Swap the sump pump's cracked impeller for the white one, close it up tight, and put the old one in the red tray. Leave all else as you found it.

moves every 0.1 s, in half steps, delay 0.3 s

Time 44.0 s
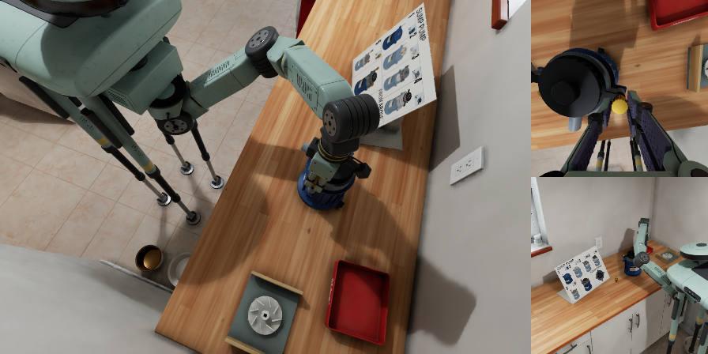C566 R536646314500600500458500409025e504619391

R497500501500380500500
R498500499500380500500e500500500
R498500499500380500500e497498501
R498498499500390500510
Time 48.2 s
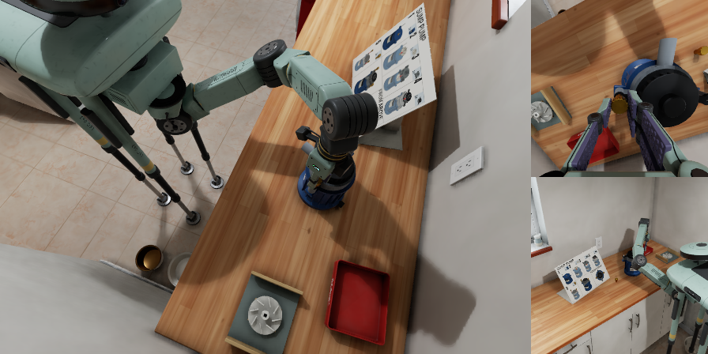C566 R535646314500600499570500572025e509627390

R500500500500382500500e477464508
R502500501500382500500e483472506
R502500501500380500500e492488502
R502500501500378500500e498496499
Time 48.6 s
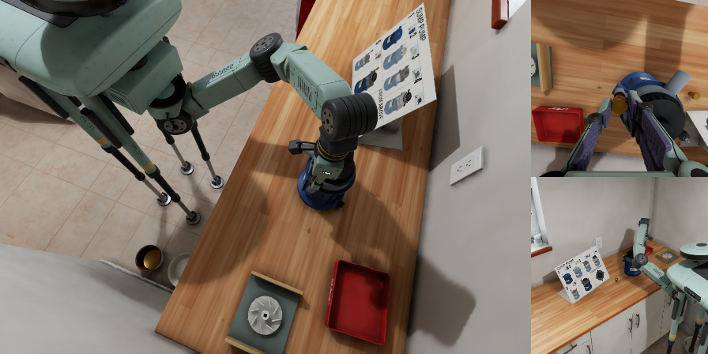C566 R535646314500600499512500599025e507623391

R501500503500378500500e498498499
R499500502500380500500e498498499
R499500502500380500500e498498499
R499500502500382500500e503504499
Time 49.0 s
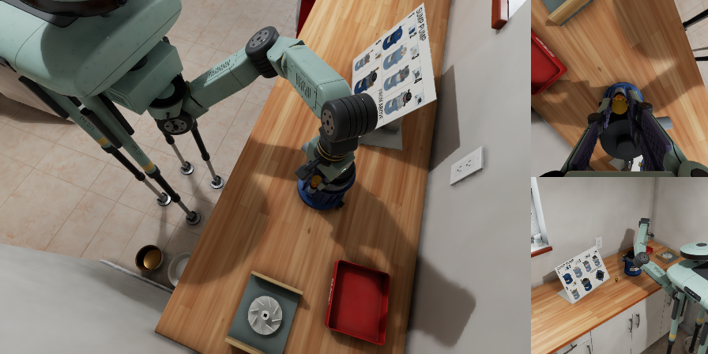C566 R535646314500600500432500573025e504619392

R499500502500380500500e500498500
R499500502500380500500e502500501
R499500502500380500500e499498502
R499500502500382500500e503504499
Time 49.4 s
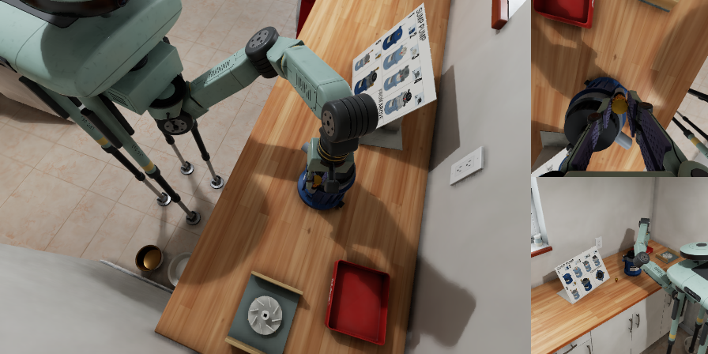C566 R535646314500600500400500495025e504619391

R499500502499380502500
R499500502499380502500e502502501
R499500502500380500500e503504499
R497500501500380500500e503506499
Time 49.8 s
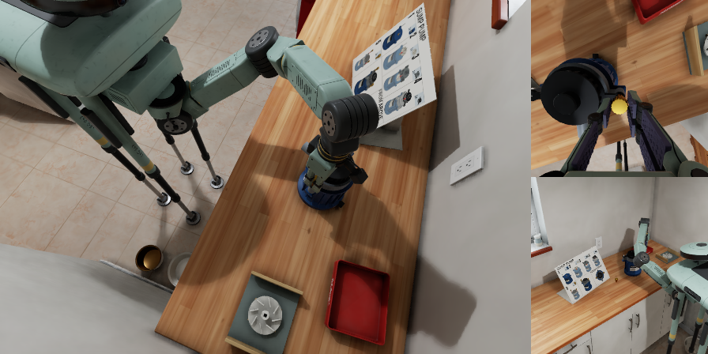C566 R536646314500600500439500421025e504619391

R497500501500380500500e500498500
R497500501499380502500e500500500
R497500501499382502500e503504499
R497500501499380502500e502502501
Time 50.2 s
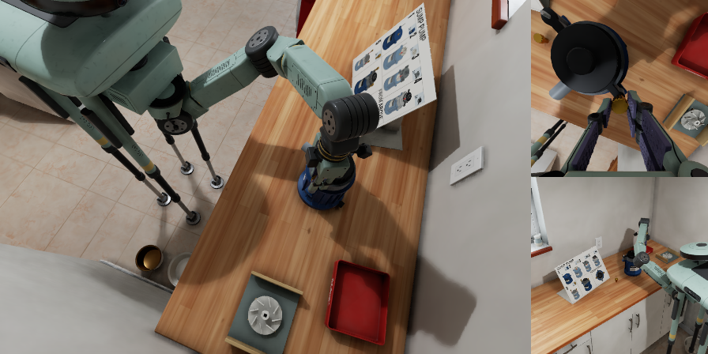C566 R536646314500600500521500402025e504619391

R498500499500388500510
R498500499500426500508
hold
R502500501
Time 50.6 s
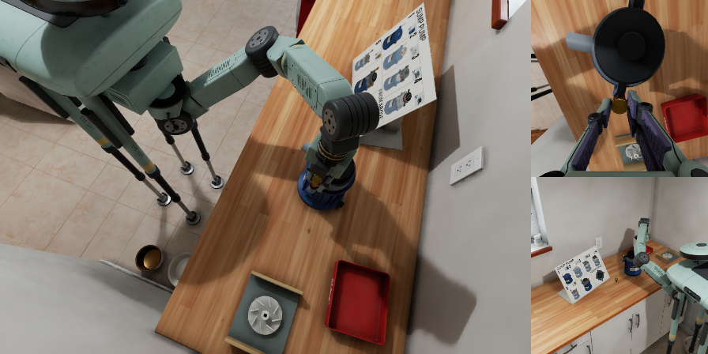C566 R536646314500600500588500452025e504619392

R502500501500508500500
R500500500500548500500
R500500500500592500500
R500500500500614500500
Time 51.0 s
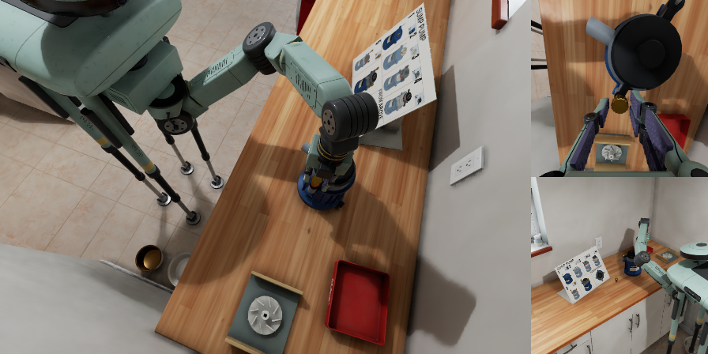C566 R535646314500600500596500472033e503617392

R500500500500620500500
R498500499500622500500
R500500500500622500500
R500500500502620501500e507512492
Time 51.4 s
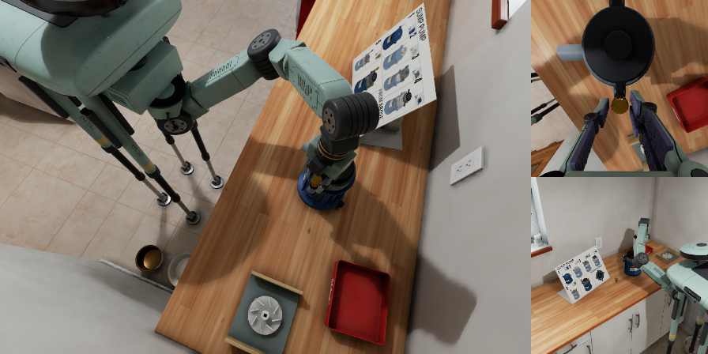C566 R535645314500600500560500420033e506621391

R500500500501618498500e500500496
R500500500501618498500e498498499
R500500500500620500500e500500500
R500500500500618500500e500498500
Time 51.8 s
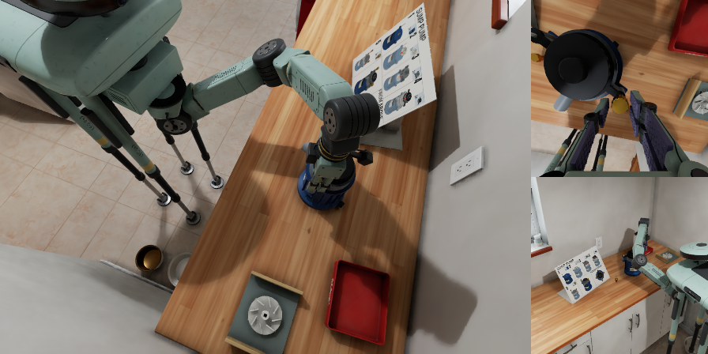C566 R535646314499600500477500403033e509626390

R500500500500620500500e500500500
R500500500500620500500e500500500
R500500500500622500500e500500500
R500500500500620500500e502500501
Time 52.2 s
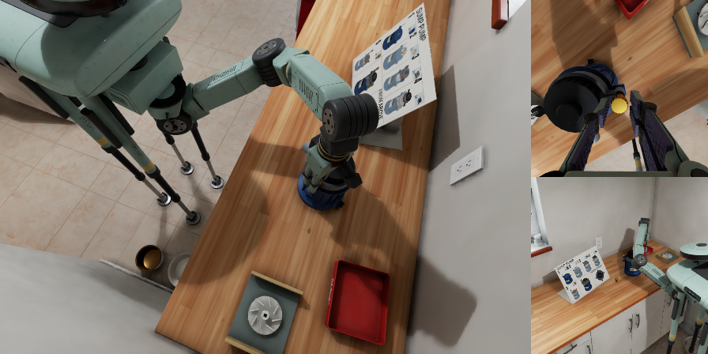C566 R535646314500600500411500454033e508625390

R500500500500622500500e502500501
R500500500500618500500e500500500
R500500500500618500500e500502500
R500500500500618500500e500502500
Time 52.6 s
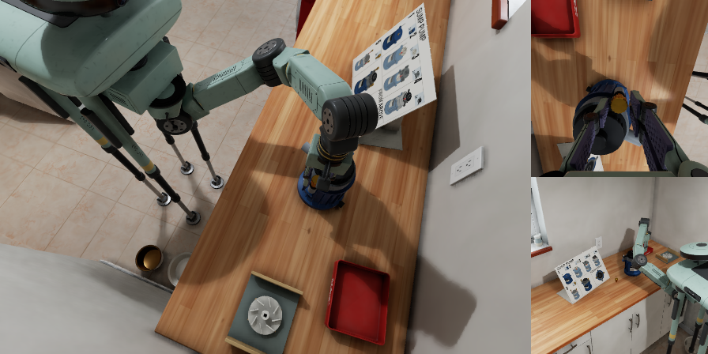C566 R535645314500600500408500539033e508626390

R500500500500622500500e500500500
R500500500500620500500e500500500
R500500500500618500500e500500500
R500500500500620500500e500500500
